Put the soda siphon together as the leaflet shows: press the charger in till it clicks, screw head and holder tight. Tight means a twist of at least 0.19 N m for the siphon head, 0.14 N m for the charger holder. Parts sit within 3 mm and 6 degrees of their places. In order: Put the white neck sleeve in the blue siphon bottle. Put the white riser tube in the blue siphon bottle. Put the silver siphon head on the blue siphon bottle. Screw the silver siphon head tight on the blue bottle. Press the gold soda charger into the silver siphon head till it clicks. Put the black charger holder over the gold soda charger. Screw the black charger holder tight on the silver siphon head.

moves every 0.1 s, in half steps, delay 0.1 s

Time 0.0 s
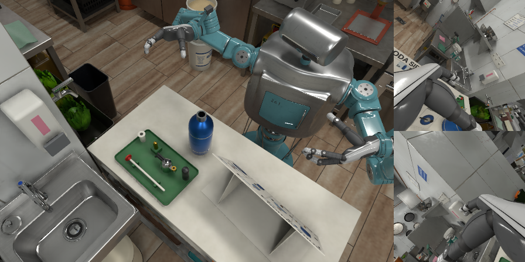C557 R475641415480504402402495520096t515488623i521606624m504606625e487682512 L581649345422503563558466574096t515512623i521394624m504394625e660707346

hold
R500494502 L500494502
R502482504e502482504 L502482502e504482504
R502468504e504464508 L502468504e506464510
R502454504e509446514 L502454506e507452514
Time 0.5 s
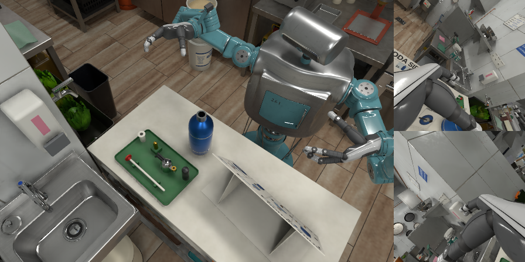C557 R475638415480504402402495520096t515488623i521606624m504606625e487680512 L582647345422503563558466574096t515512623i521394624m504394625e660705346

R502446504498500500500e515434515 L502446504498500500500e505444512
R500448500e515436515 L500450500e502446510
R500456498500500500500e511444512 L500456498e500454510
R500462500e508450510 L498460498e500458510
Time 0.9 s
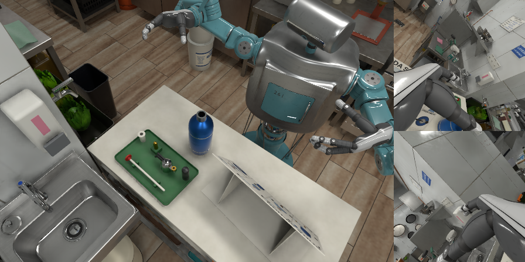C557 R475627416480503402402495520096t515488623i521606624m504606625e490667516 L582636346422503563559467574096t515512623i521394624m504394625e661694349

R500464500e506454508 L500464500e502462510
R500464500e504456506 L500466500e502462510
R498462498e504454506 L500464498e500460510
R498462498e504452506 L498462498e500458510
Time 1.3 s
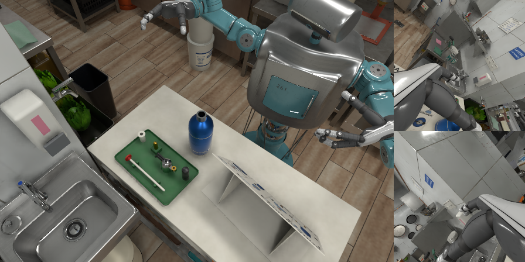C557 R475619416480503402402495520096t515488623i521606624m504606625e492656517 L582628345422503563559467574096t515512623i521394624m504394625e661685351

R500462498e506450506 L498460498e500456510
R500466498e504454504 L498466496502500500500e500460510
R498476498502500500500e498466502 L500478496e502472510
R498490496e496484500
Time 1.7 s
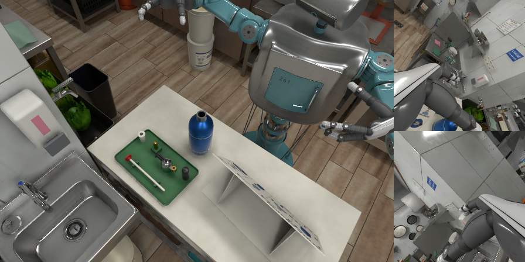C557 R475611415480503402402495520096t515488623i521606624m504606625e493646518 L582620345423503563559466574096t515512623i521394624m504394625e661676353

hold
L498500498
hold
hold
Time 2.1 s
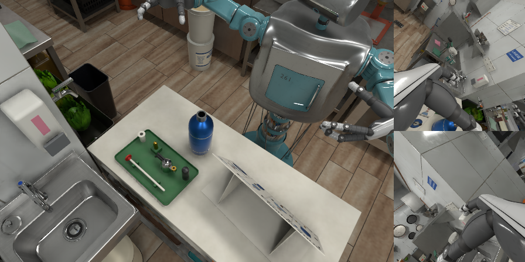C557 R475611415480504402402494520096t515488623i521606624m504606625e492644518 L581620344422503563559466574096t515512623i521394624m504394625e662675354

hold
L500500500
Ri501500500m501500500
Ri502500500m502500500
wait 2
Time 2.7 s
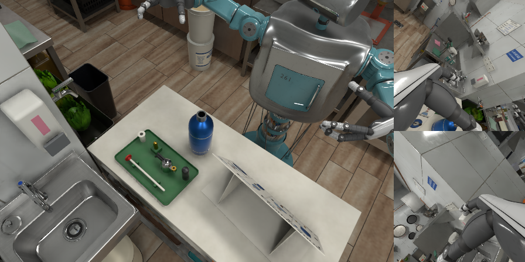C557 R475611415480504402402494520096t515488623i522605624m505606625e492644518 L581619345422503563559466574096t515512623i521394624m504394625e662675354

hold
Ri501500500
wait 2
Lt500503499i500496498m500498499
Lt500511495i500488494m500491496
Lt500518490i500479487m500487492
Lt504521485i500479485m500481486
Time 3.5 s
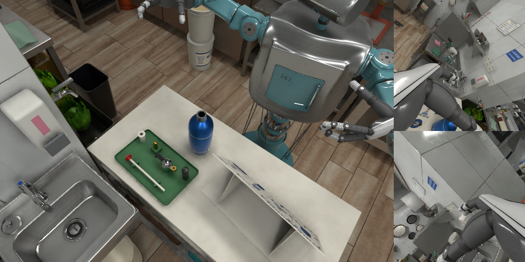C557 R475611415480504402402494520096t515488623i524605624m506606625e492644518 L581619345422503563559466574096t515518621i521390623m504389623e662675354

Lt500515488i500484487m500487489
Lt499508492i500492491m500491492
Lt496503496i500496495m500494495
Lt499501498
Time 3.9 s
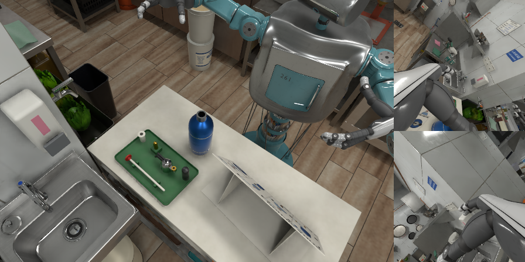C557 R475611415480504402402494520096t515488623i524605624m506606625e492644518 L581619345422503563559466574096t516536607i521371608m504373611e662675354

R498506502502500500500t500502501i500494501m500497500 L496504504t500498502i500505504m500502503
R488526507514498505500t500508501i500489501m500492500 L473532519496498500500t501492507i500508506m500508507
R476550511527496513500t500512501i500486501m500488500 L448560538492496500500t501491508i500503502m500502501
R470560511533496517500t500513501i500488500m500488500 L434574547490496500500t500489507i500507504m500504501
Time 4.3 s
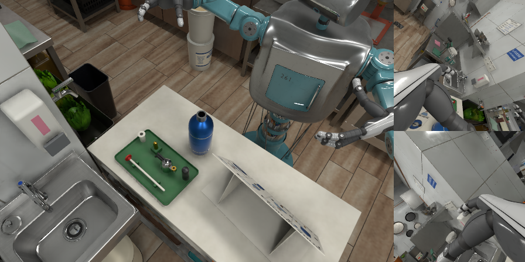C557 R474615416481511402402490518093t515491624i524597626m506601625e491647518 L578624347422504562558468575096t515532610i521376612m504375613e661677354

R472562509533494517500t500510501i500489500m500488500 L434576549490498500500t500499501i500503503m500504503
R474562509533494517500t500505499i500489500m501488500 L438576547490498502500t500501500i500503503m500503504
R474564509535496516500t500502498i500490500m501488500 L436576547490496502500t500502499i500502502m500503503
R472564509535496516500t500507499i500495500m500494500 L436576547490496500500t500499501i500502502m500502502
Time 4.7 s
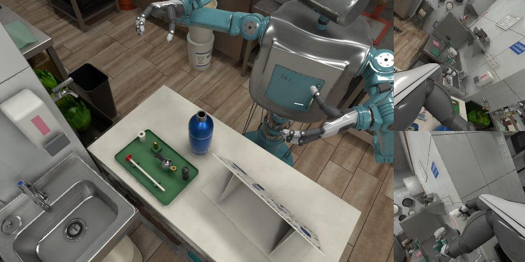C557 R468629418482532407404475510065t515504625i524583626m506586625e485670511 L564640358420508560556474579096t515528614i521379615m504378616e658689357

R474564507535496516500t500510500i500497500m500495500 L436576549490496500500t500497502i500501501m500501501
R476564505535496516500t500503500i500498500 L436576549490496500500t500489505i500509504m500506502
R478566501533496517500t501513499i499492499m500491498 L436576547490498500500t500499500i500501500m500501500
R478578497533496517500t500503500i500500499m500498500 L436576547490498500500t500501499
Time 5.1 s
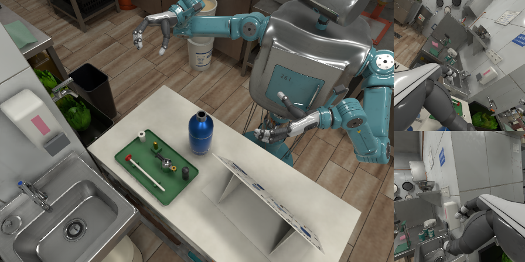C557 R462644420480552417407462499053t515511625i524578626m507580625e486684507 L550657368418512557554481582096t515522617i521384617m504382617e652700362

R476594493533496517500t500502500i500501500m500499500e518546509 L436576547490496500500m500498500
R475600489533494517500t499499500m500503501 L436576549490496502500e471538531
R477602485533494515500 L436576549490496502500i500499500e475530527
R481602481533496515500i500501500 L436576547490496500500e470532535
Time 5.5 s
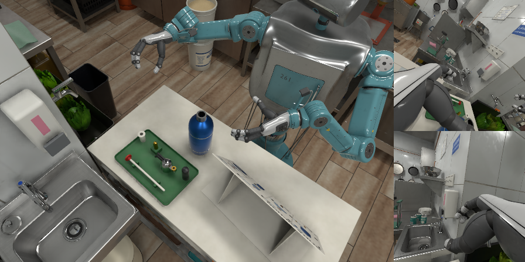C557 R457664419476568431413453485048t515515624i524578625m507578625e490694509 L536673378417515554553488584096t515525615i521382616m504381617e646710369

R483604479533496517500 L440570543490496500500e464536544
R481604481533496517500 L463544528
R481604481533496515500 L486516511
R483602479533494515500 L500502500
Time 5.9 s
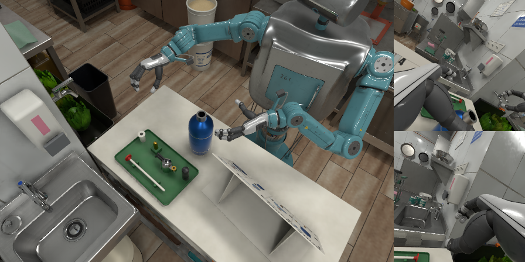C557 R452687415469580448419449470048t515516624i524579625m507578625e492698511 L526685386416517551551493586096t515525615i521381616m504381617e639716377

R483602479533494517500
R481604479533496517500e495500488
R483596481529496515500e495504482
R489560488518498509500e499508486
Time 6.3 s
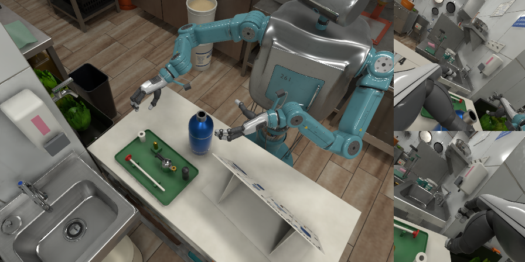C557 R448710411460586468427449455048t515516624i524579625m507578625e492698510 L526685386416518551551492586096t515525615i521381616m504381617e639716377

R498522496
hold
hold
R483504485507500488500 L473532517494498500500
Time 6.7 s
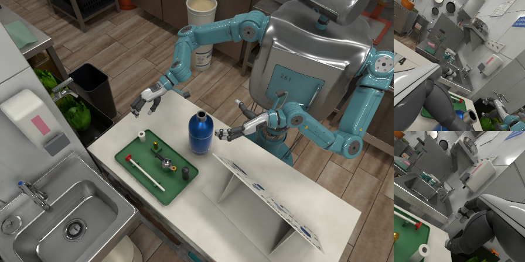C557 R447715411458586472428450452048t515516624i524579625m507578625e492699508 L526685386416517551551492586096t515525615i521381616m504381617e639716377

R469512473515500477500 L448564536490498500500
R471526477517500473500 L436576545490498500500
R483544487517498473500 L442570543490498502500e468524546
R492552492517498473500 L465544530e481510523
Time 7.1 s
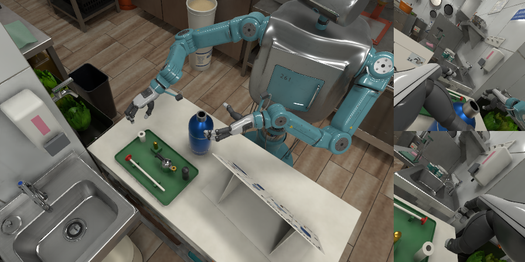C557 R443720407473594481422467447048t515516624i524579625m507578625e489698500 L515698392415520549550498587096t515525615i521381616m504381617e634721385

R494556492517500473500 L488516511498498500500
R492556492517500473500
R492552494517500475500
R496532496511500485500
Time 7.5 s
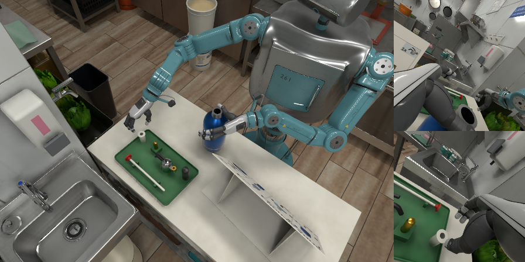C557 R442732406492600494418490444048t515516624i524579625m507578625e489700492 L512702395415521548549500587096t515525615i521381616m504381617e632722388

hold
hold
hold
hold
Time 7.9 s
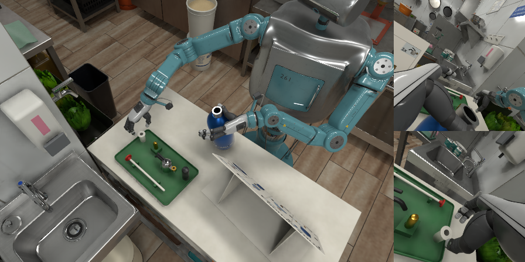C557 R442734406496600497418496444048t515516624i524579625m507578625e489701488 L512702395415521548549500587096t515525615i521381616m504381617e632722388

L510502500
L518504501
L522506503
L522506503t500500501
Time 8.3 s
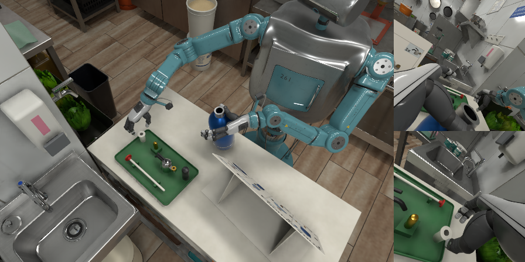C557 R442734406496600497417495444048t515516624i524579625m507578625e489701488 L515702395415521548549500587096t515525615i521381616m504381617e633723388

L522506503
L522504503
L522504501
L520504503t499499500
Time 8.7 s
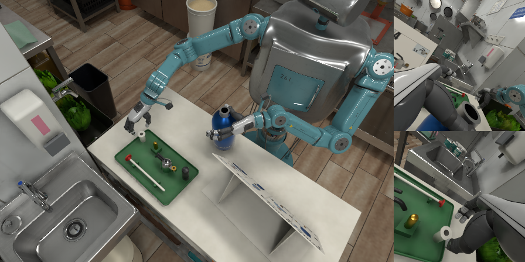C557 R442734406496600497417495444048t515516624i524579625m507578625e489701488 L520703396415521548549500587096t515526616i521381616m504381617e638725388

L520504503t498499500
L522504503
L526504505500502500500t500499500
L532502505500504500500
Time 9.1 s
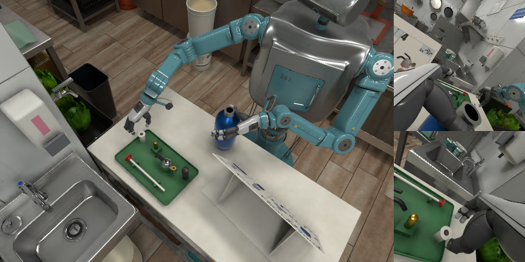C557 R442734406496600497417495444048t515516624i524579625m507578625e489701488 L525704396415521548549500587096t513525616i521381616m504381617e642727389

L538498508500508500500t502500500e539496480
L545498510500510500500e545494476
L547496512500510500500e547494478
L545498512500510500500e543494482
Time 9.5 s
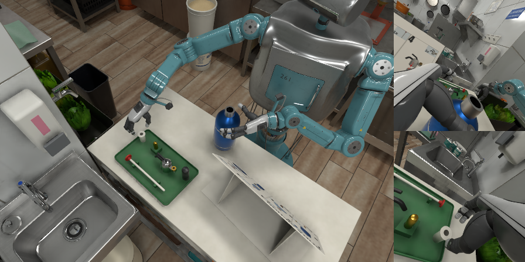C557 R442734406496600497417495444048t515516624i524579625m507578625e489701488 L534704398417521552554500584096t515525616i521381616m504381617e650727386

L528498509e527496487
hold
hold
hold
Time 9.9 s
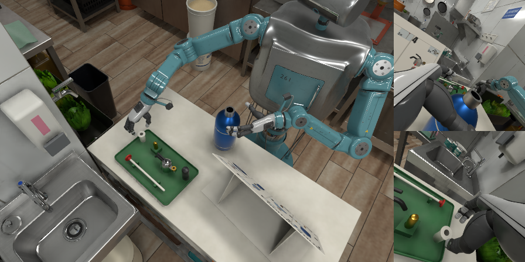C557 R442735406496600497417495444048t515516624i524579625m507578625e489701488 L539704400419521555556500583096t515525616i521381616m504381617e656726383

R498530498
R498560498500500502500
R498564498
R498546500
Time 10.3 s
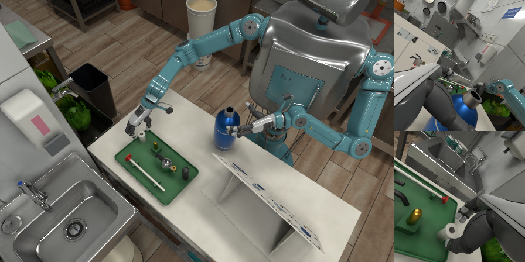C557 R441742405496600497418495444048t515516624i524579625m507578625e490704488 L539704400419521555556500583096t515525616i521381616m504381617e656726383

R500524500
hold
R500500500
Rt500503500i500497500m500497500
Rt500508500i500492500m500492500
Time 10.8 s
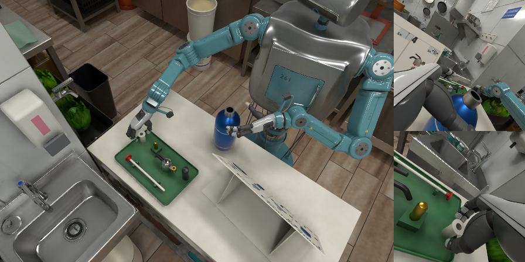C557 R441747405496600497418495444048t515516624i524579625m507578625e491706488 L539704400419521555556500583096t515525616i521381616m504381617e656726383

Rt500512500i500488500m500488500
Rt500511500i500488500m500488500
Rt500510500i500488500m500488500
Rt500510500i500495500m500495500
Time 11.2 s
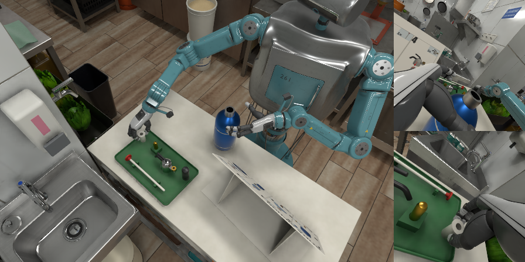C557 R441747405495600497418495444024t515527624i524566625m506566625e491706488 L539704400419521555556500583096t515525616i521381616m504381617e656726383

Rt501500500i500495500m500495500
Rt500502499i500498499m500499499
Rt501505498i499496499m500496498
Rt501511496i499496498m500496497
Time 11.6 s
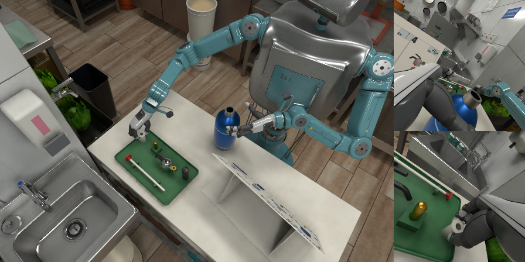C557 R441747405495600497418495444020t515527625i524562626m507562626e491706488 L539704400419521555556500583096t515525616i521381616m504381617e656726383

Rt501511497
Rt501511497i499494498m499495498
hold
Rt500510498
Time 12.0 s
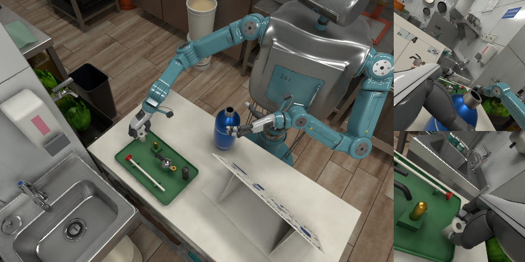C557 R441747405495600497418495444018t515529624i524563625m506562625e491706488 L539704400419521555556500583096t515525616i521381616m504381617e656726383

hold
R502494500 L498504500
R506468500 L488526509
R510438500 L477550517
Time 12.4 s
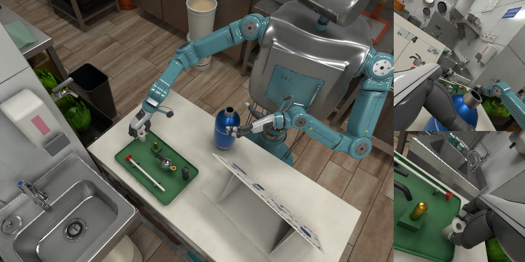C557 R442746405496600497418495444018t515529624i524562625m506562625e491706488 L538705400419521555556500583096t515525616i521381616m504381617e656726383

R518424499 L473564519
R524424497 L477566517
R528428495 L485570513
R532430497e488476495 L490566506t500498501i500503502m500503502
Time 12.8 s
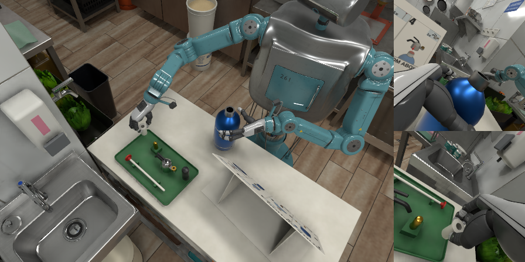C557 R446730405495600497418494444018t515529624i524562625m506562625e489702488 L533718404419521555557500582096t515525616i521381616m504381617e654731390

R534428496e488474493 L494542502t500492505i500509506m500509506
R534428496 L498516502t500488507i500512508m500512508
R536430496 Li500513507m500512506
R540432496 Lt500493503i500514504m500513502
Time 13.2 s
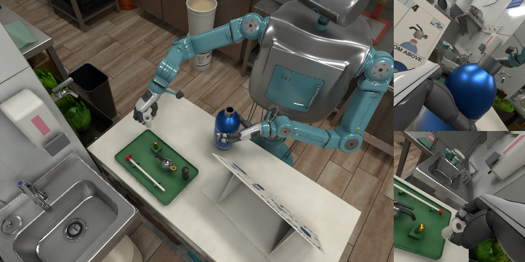C557 R453715404495600497417494444018t515529624i524562625m506562625e487697487 L532725405419521555557500582096t515517621i521390622m504390624e655733394

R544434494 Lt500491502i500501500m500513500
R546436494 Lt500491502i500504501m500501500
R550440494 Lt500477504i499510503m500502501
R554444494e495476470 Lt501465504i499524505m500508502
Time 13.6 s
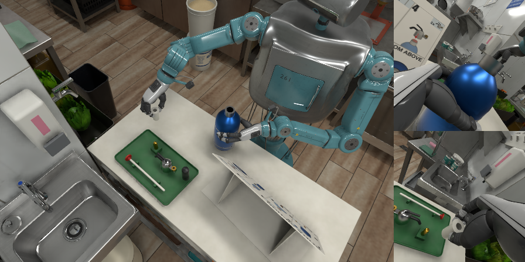C557 R462701403495600497417494444018t515529624i524562625m506562625e485693481 L532726404419521555556500583096t515509623i521394623m504398625e655734394

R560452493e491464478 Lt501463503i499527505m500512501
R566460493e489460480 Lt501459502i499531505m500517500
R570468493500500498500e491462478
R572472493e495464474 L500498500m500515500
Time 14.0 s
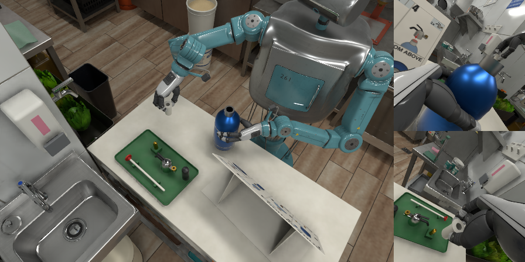C557 R476691401495600497417494444018t515529624i524562625m506562625e484687476 L532725404419521555556500583096t515508624i521396624m504399626e655733394

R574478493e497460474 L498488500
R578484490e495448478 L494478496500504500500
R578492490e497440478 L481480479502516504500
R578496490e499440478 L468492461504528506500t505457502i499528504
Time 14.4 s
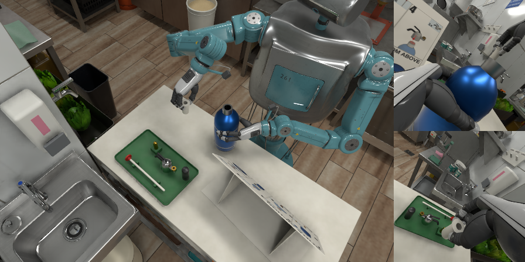C557 R492687400495600497417494444018t515529624i524562625m506562625e483677470 L531723404421521557559500581096t512509624i521396625m503400626e654732393

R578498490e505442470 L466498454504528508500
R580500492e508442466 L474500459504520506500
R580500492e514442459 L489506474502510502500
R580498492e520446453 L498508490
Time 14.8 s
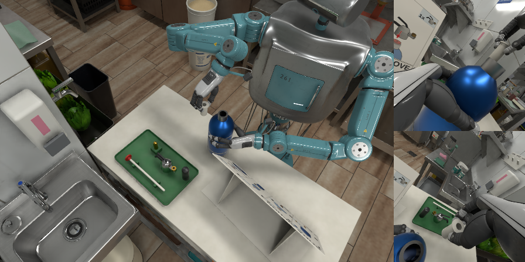C557 R509687398495600497417494444018t515529624i524562625m506562625e483665464 L525724396431516571572500570096t512509624i521397625m503400626e648716374

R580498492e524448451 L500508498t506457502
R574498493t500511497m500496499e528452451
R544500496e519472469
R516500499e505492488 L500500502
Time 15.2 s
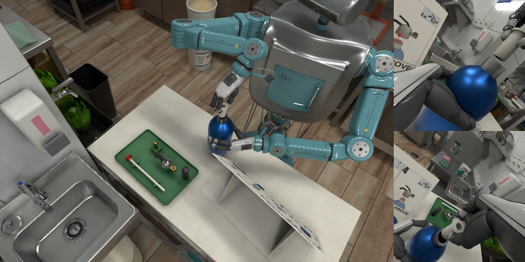C557 R525686396495600497417494444018t515529624i524562625m506562625e488654454 L525725396432516571572500569096t514509624i521397625m503400626e647713372

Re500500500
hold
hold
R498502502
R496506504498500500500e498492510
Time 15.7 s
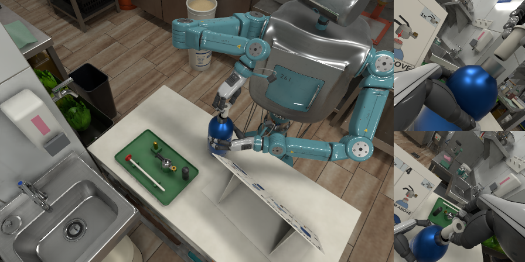C557 R526686396496600497417495444018t514529624i524562625m506562625e489652452 L525725396431516571572500569096t514509624i521397625m503400626e647714372

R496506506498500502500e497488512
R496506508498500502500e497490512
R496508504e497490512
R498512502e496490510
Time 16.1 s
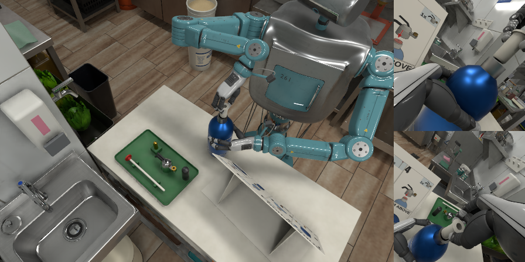C557 R525688397495600496418493444018t514529624i524562625m506562625e488651455 L525725396431516571572500569096t514509624i521397625m503400626e647714372

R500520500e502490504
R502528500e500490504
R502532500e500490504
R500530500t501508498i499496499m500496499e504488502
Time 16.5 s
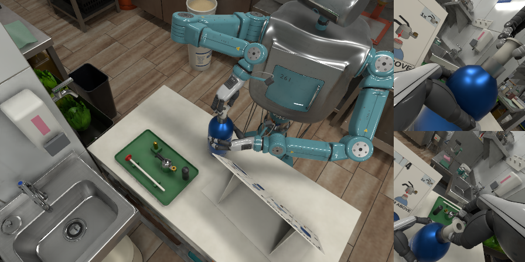C557 R525692397495600496418493444018t514529624i524562625m506562625e488649456 L525725396431516571572500569096t514509624i521397625m503400626e647714372

R500520500t500503500i500499500m500499500e498494504
Rt500499500i500501500m500501500
Rt500499500i500501500m500501500
Rt500498500i500502500m500502500
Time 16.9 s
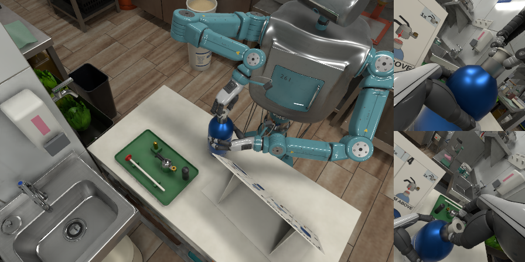C557 R525696397495600495418493444020t514528624i524563625m506563626e489647456 L525725396431516571572500569096t515509624i521397625m503400626e647714372

Rt500498500i500502500m500503500
Rt500495500i500506500m500507500
Rt501492500i500509500m500510500
hold
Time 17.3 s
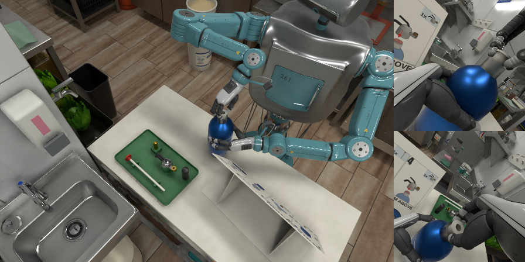C557 R525696397495600495418493444025t514526624i524566625m506567626e489647456 L525725396431516571572500569096t515509624i521397625m503400626e647714372

Rt501496500i500505500
hold
hold
Lt505457502i498527504m501515500
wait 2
R480472497498500502500t500506500i500495500m500494500e497474524 L500500500502502500500
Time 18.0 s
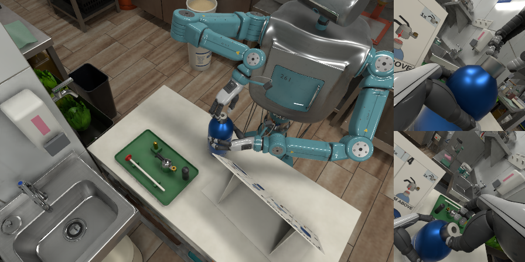C557 R525696397495600495418493444040t515519624i524574625m506575626e489647456 L525725396431516571572501569096t515509624i521397625m503400626e647714372

R458446494496498504500e496462544 L502500498504502502500
R431458489496496504500i500495500 L502500498504500502500
R411486484496494506500t500505499m500498499 L502500498506500502500t503468504i499520504m501511501
R399500483494494506500t500501500 Lt501489502i500507502m501504500
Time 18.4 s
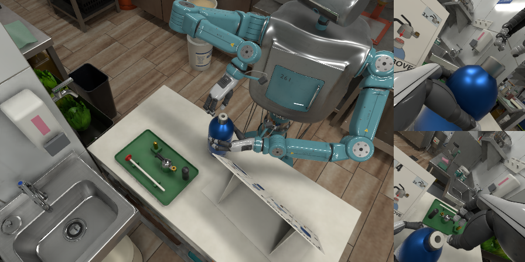C557 R516689395493600493419490443030t515525624i524569625m506569626e487643464 L525725395432514572572500569096t515509624i520397625m503400626e647713372

R399500483492494508500 Lt500501500i500499500m500499500
R399500483492494508500 Lm500498500
R399502481492494508500e490520545 Lt501500500i500499500m500497500
R399508481492494508500 Lt501499500i500501500m500497500
